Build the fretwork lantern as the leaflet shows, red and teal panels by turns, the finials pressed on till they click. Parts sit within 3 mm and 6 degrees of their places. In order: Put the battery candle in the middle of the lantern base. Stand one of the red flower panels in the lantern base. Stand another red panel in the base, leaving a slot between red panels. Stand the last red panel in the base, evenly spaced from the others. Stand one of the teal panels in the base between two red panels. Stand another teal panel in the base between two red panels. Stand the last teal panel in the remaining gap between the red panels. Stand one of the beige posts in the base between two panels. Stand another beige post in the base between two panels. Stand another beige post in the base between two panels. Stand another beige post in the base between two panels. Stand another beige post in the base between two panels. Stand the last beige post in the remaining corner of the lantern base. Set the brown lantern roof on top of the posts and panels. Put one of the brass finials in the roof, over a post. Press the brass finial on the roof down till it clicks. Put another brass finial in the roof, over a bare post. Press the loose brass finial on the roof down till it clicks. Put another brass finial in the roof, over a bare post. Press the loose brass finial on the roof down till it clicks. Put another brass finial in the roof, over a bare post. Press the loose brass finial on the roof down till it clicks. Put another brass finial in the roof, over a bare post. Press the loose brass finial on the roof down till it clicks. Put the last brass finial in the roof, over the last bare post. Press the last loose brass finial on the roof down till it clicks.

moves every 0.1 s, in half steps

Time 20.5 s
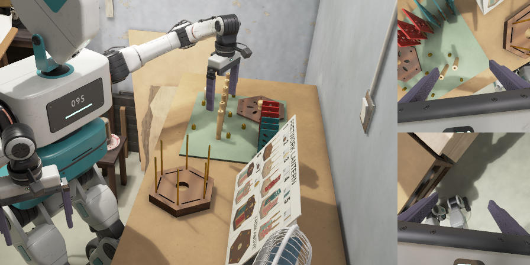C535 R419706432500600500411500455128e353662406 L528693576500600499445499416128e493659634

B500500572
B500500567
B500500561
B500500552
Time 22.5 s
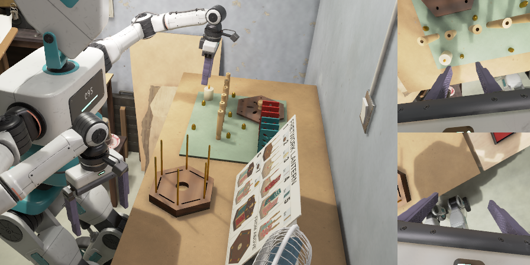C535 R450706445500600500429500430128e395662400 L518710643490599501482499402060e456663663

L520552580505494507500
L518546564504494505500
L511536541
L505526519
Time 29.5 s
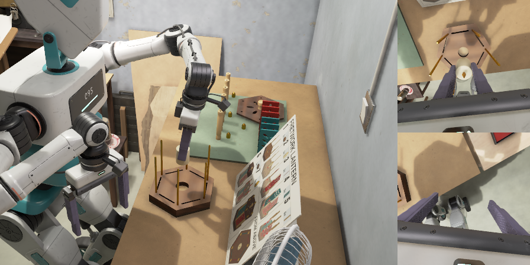C535 R450706445500600500429500430128e395662400 L499704508486599503486501401038e494643580

L500596500e514542508
L500584500e510538505
L501560502
L500536500
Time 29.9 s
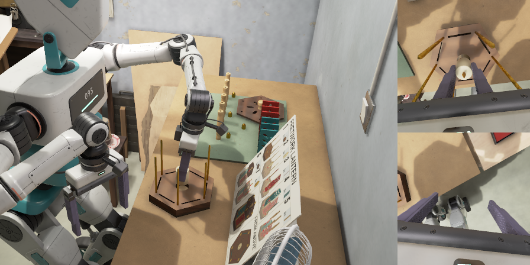C535 R450706445500600500429500430128e395662400 L499722509486599503486501401038e496651581

L500516500
hold
hold
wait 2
L502500499
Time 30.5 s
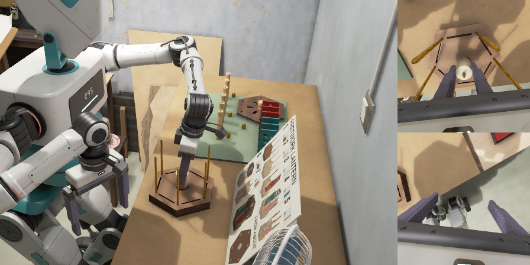C535 R450706445500600500429500430128e395662400 L499724509486599503486501401038e496652581

L504502499
L502504499497500499500
L500508500
L500508500
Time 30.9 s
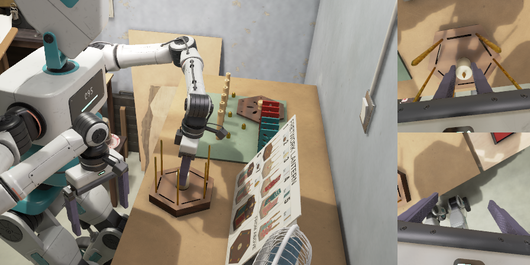C535 R450706445500600500429500430128e395662400 L499725508487599501486500401038e497652581

L500510500
L499510498
L500510500
L500510500
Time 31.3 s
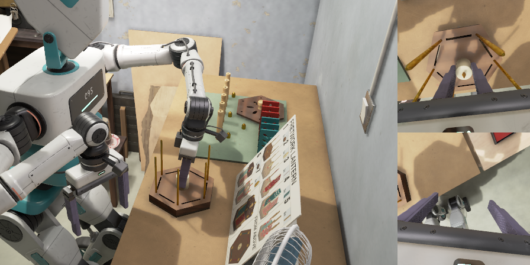C535 R450706445500600500429500430128e395662400 L499728508487599502486500401038e497654581

L500510500
L500508500
L500508500
L500506500
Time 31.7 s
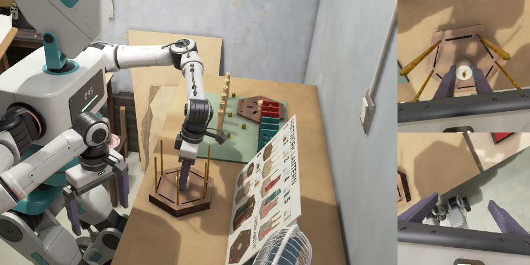C535 R450706445500600500429500430128e395662400 L499730508487599501486500401038e497655581

hold
hold
L500502500500500500514
hold
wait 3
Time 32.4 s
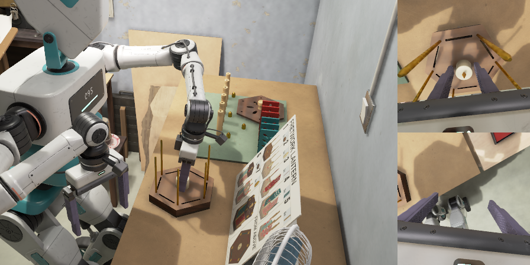C535 R450706445500600500429500430128e395662400 L499730508487599502486500401052e497655581

hold
L500492500
L500480500
L500458500
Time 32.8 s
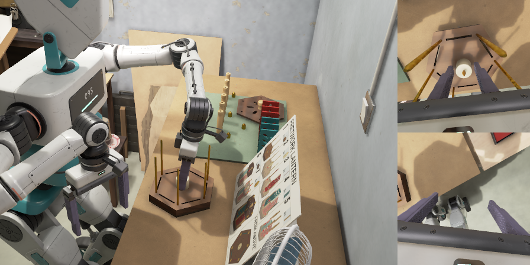C535 R450706445500600500429500430128e395662400 L499727508487599502486500401052e497654581

L500438500
L506422504500500500463e490456502
L516412513501500497500
L526406522500500496500
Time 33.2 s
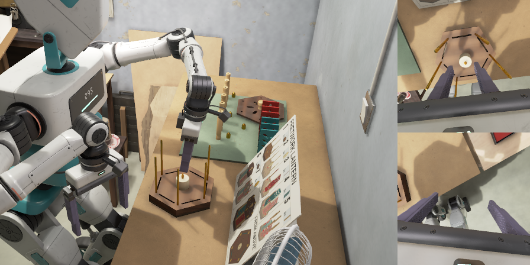C535 R450706445500600500429500430128e395662400 L502709510488599502486500401052e495646582

L533406530500500496500
L544418541502502493500
L557440553502502489500
L569466563501500487500e494480541
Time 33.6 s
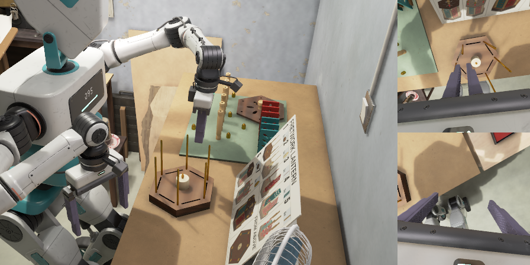C535 R450706445500600500429500430128e395662400 L513693520495600502486501401015e493639588

L578486571501500487500e495490549
L582498574501502485500
L582504574501502485500
L582504574501500485500
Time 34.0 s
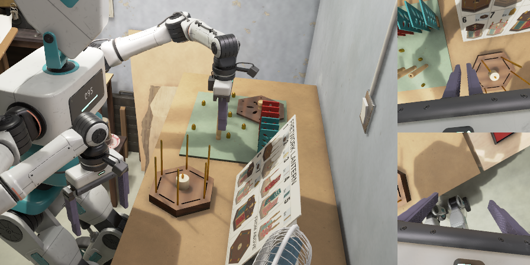C535 R450706445500600500429500430128e395662400 L531693535505600501485502401015e493638599

L582504574501500485500
L580504574501502485500e494504541
L580504574501500485500
L582502574502500482500
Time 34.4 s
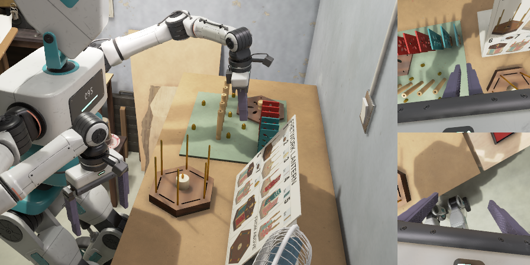C535 R450706445500600500429500430128e395662400 L547693549515599501485503401015e492640608

L582504576502500482500
L582502574501500485500
L582502574501500485500e494510524
L576502570501500485500e496508519
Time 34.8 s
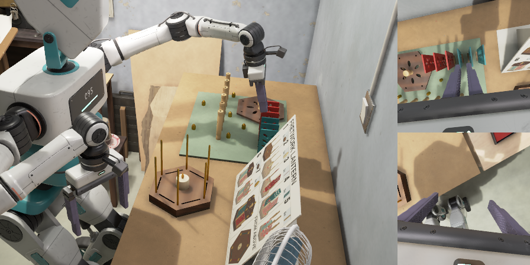C535 R450706445500600500429500430128e395662400 L567694567528596501485505401015e492643613

L569504562501500485500e498510516
L552508546500500489500
L532512528500500494500
L516508513500500496500
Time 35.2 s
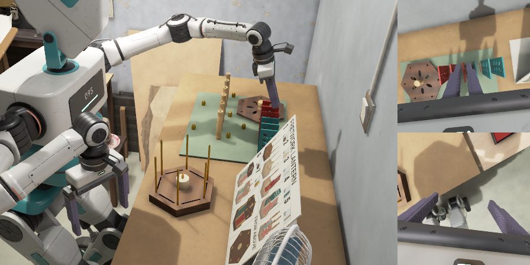C535 R450706445500600500429500430128e395662400 L577696576534594501485506401015e492646615

L506504504
hold
hold
hold
L498510501499500498500
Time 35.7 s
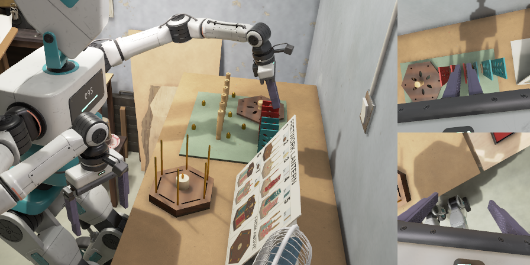C535 R450706445500600500429500430128e395662400 L578696576534594501485506401015e492646616

L497524503497500499500
L498542505
L499558503
L501574502
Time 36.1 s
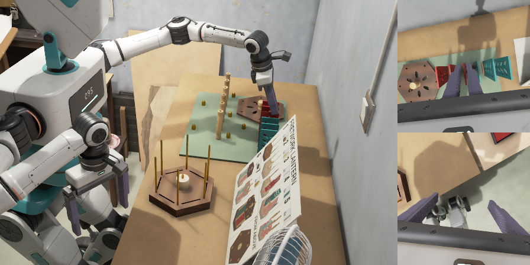C535 R450706445500600500429500430128e395662400 L577705577535594500485505401015e492650619

L501580504e501528513
L500572506
L499560503
L500542500
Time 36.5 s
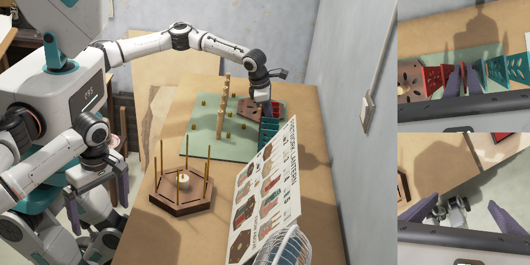C535 R450706445500600500429500430128e395662400 L577719577535594500486505401015e493656621

L501526502
hold
hold
L500500500500500500485
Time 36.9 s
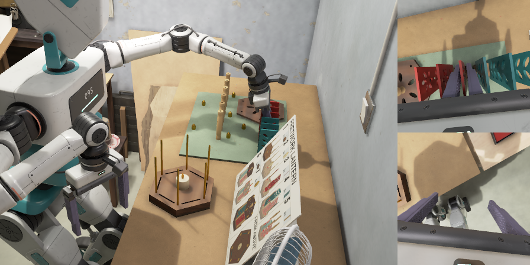C535 R450706445500600500429500430128e395662400 L577724577535594500485505401015e493657621

hold
hold
hold
hold
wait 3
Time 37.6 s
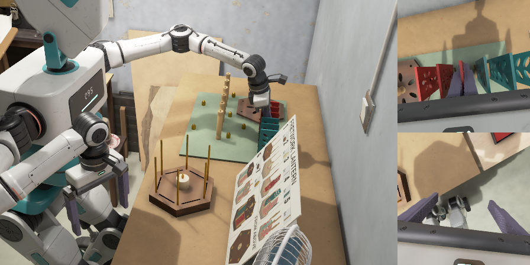C535 R450706445500600500429500430128e395662400 L577724578535594500485505401003e493658621

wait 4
L499500498
hold
hold
L499480498
L499456498
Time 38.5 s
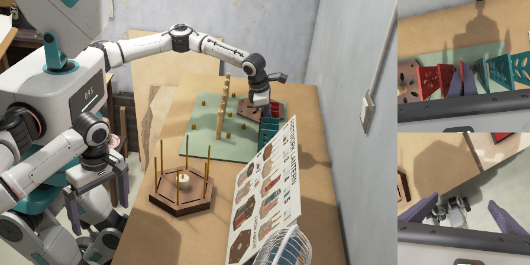C535 R450706445500600500429500430128e395662400 L577721577535594500486506401003e493657621

L499426498
L499408498500502500500e495458491
L492398490500506500500e495452487
L483398479500512500500e493456488
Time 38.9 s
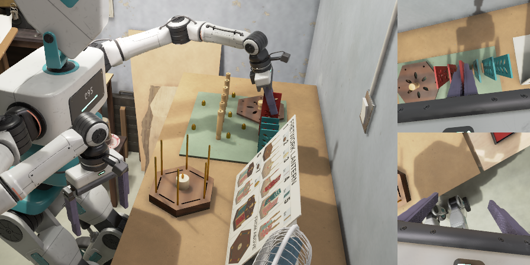C535 R450706445500600500429500430128e395662400 L576701576535594498482505402003e492649620

L475404467500520500500
L468412455500526500500
L453438434500536500500
L442466415498546501500
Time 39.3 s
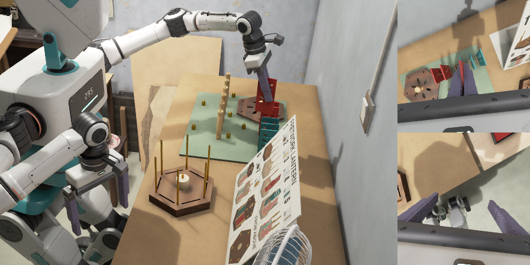C535 R450706445500600500429500430128e395662400 L567685564534594490460505409003e490642618

L435486409499552503500e497492499
L433492408497554503500e500492494
L430492407497554503500
L431492409499552503500
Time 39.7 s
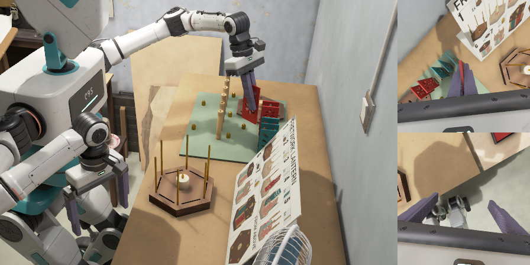C535 R450706445500600500429500430128e395662400 L552683544526594477427503432003e490641617

L431492409499552503500
L431492409499554503500e509496469
L429492409499554503500e509494462
L429490409499552503500e510496453
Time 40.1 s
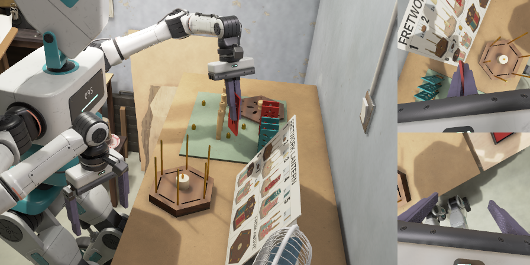C535 R450706445500600500429500430128e395662400 L536681525513594469406502466003e492640610

L429492409499552503500e512500446
L430492413499552503500e510500443
L436496422499548503500e508502441
L446500433499540503500e505504447
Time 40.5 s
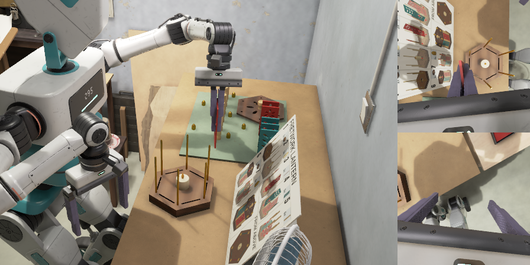C535 R450706445500600500429500430128e395662400 L520680507499594466400500503003e494640597

L463504454498526501500
L480510476498514501500
L492508490498506501500
hold
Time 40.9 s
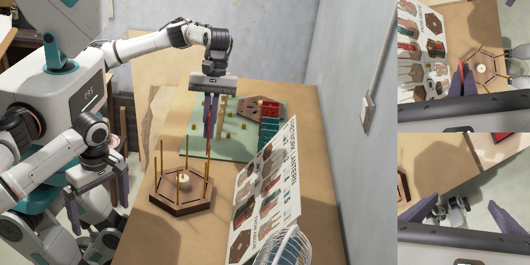C535 R450706445500600500429500430128e395662400 L516681502495594466401500513003e494641592

hold
hold
hold
L501512502
L501528504502500499500
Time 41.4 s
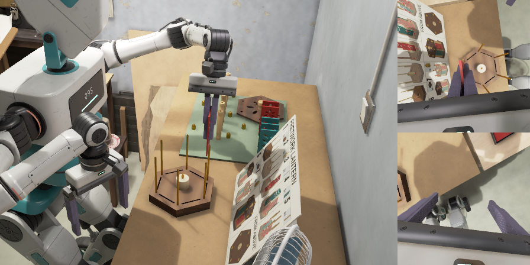C535 R450706445500600500429500430128e395662400 L516683502495594466401500513003e495642592

L503554503
L503578501
L501598502e511540517
L501604502
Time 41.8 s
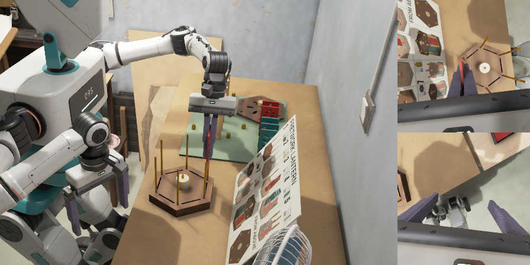C535 R450706445500600500429500430128e395662400 L517698503496594467401500513003e497649595

L500596500
L500584500
L498560501
L498536501
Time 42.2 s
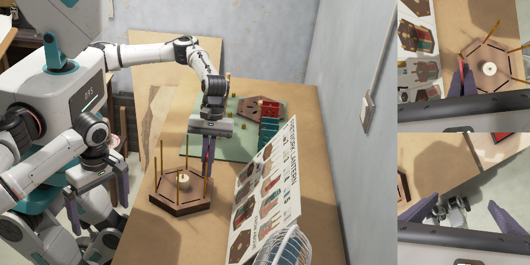C535 R450706445500600500429500430128e395662400 L517717503495594466401500513003e498658597

L500516500
hold
hold
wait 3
L500502500498500501500
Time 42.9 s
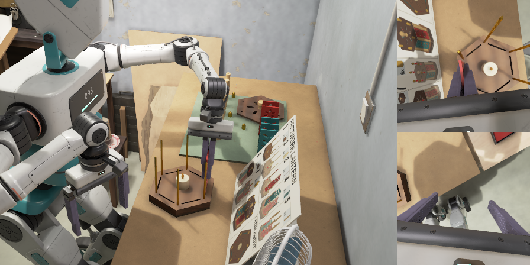C535 R450706445500600500429500430128e395662400 L517718503496594466401500513003e499659597

L500506500
L500510500
L500512500e500500500
L500512500e500500500
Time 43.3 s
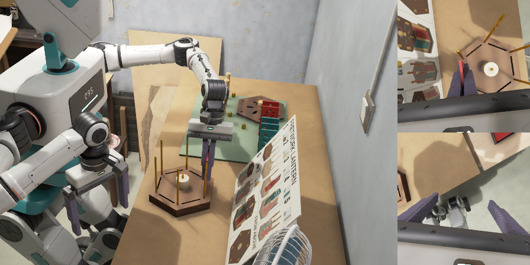C535 R450706445500600500429500430128e395662400 L517720502495594465401500513003e499660598

L500512500e500500500
L500510500
L500510500
L500510500
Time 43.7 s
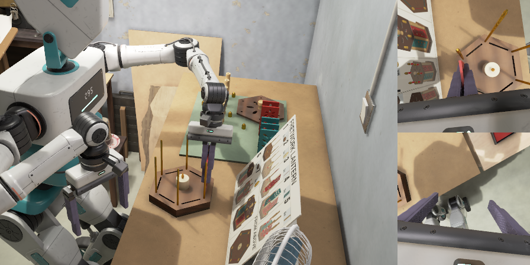C535 R450706445500600500429500430128e395662400 L517722502495594465401500513003e499660598

L500510500
L500508500
hold
hold
L500500500
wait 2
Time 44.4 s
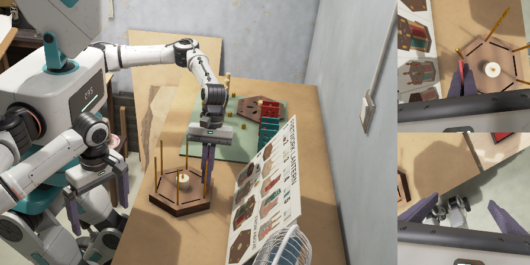C535 R450706445500600500429500430128e395662400 L517723502495594466401500513003e499661598

hold
L500500500500500500512
hold
hold
hold
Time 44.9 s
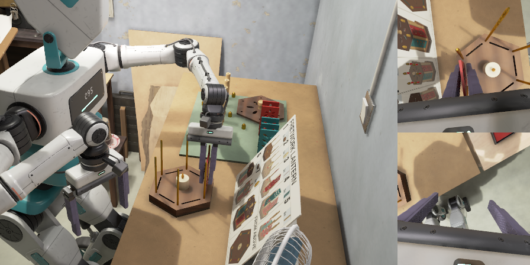C535 R450706445500600500429500430128e395662400 L517723502495594466401500513015e499661598

L500494500
L500480500
L500460500
L500440500
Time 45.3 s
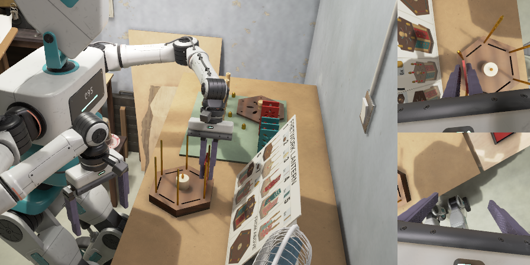C535 R450706445500600500429500430128e395662400 L517717502495594466401500513015e498659598

L500436500
L500454500
L500472500501500502493
L500484500
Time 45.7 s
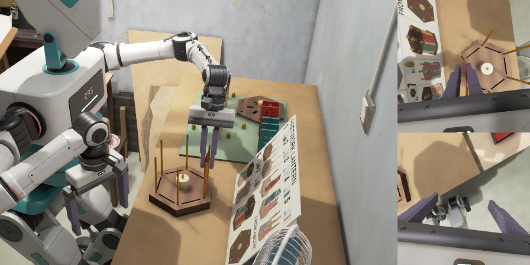C535 R450706445500600500429500430128e395662400 L517708502495594466401499513015e498654597

L500488500500500500500
L500490500
L500492500e498490501
L499492498
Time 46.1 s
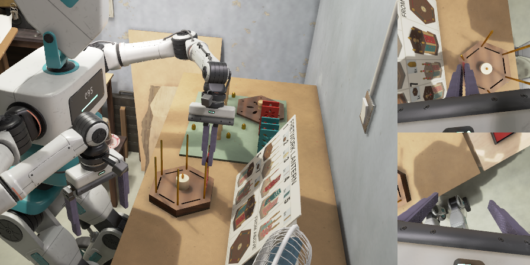C535 R450706445500600500429500430128e395662400 L517705502495594466401500513007e498653597

L500492500
L500490500
L502488499
L500486500
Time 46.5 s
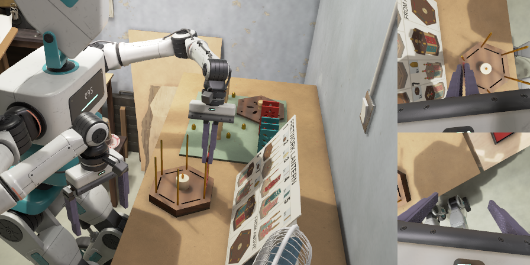C535 R450706445500600500429500430128e395662400 L517703502495594466401499513007e497652596

L500482500
L500474500
L508464510500494500508
L525452533500482500500
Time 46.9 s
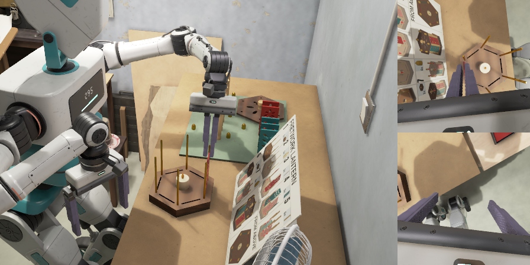C535 R450706445500600500429500430128e395662400 L518696504496594466400500510007e497649596

L544452558501470497500e488472541
L556470575501460497500e487480554
L563488585502454499500e486490559
L564500589500452500500e486496559
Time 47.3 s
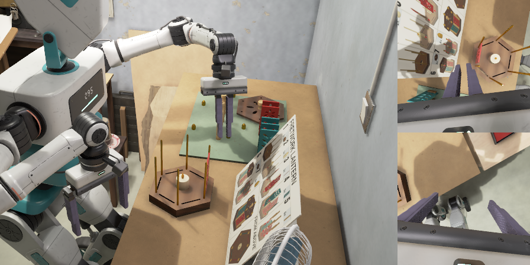C535 R450706445500600500429500430128e395662400 L531691520508594467402501478015e495645607

L564504589501452497500e485500555
L564506589501452497500e486500546
L564506589502454499500e485500540
L564504589502454499500
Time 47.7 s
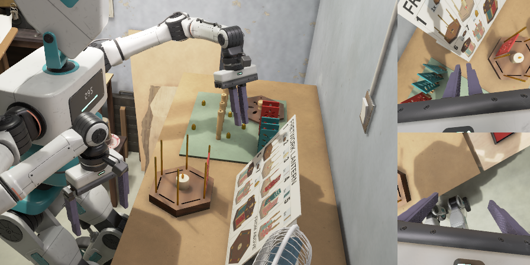C535 R450706445500600500429500430128e395662400 L544692537519594471414502449015e491645618

L562506590504452499500
L562504590504452499500
L563504592502452499500
L563504592501452497500e492496514
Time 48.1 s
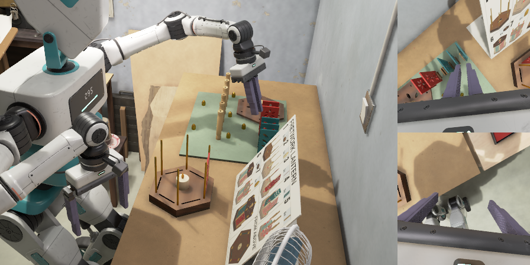C535 R450706445500600500429500430128e395662400 L560693559529594483441503419015e490646623

L561506592504454499500e494494507
L560504590504454499500e501498497
L558506585504454499500e505500490
L551508577504460499500
